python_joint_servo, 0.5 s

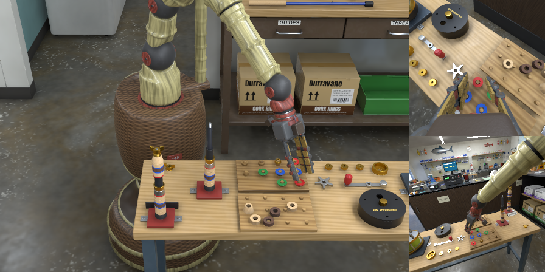R joints -23 12 33 86 -2 22 2, 679 274 67, 42 16 -89, 38 -93 0, 44. Torso joints 52. Base. Camera 1798 -462 1153, -76 28 -59, 34 94 0
arm.servo_j([-0.403, 0.213, 0.582, 1.493, -0.030, 0.386, 0.043])
arm.gripper.move(0.044)
torso.move(0.052)
base.move(0.000, 0.000, 0.000)

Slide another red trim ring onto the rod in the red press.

arm.servo_j([-0.398, 0.229, 0.596, 1.492, -0.026, 0.355, 0.035])
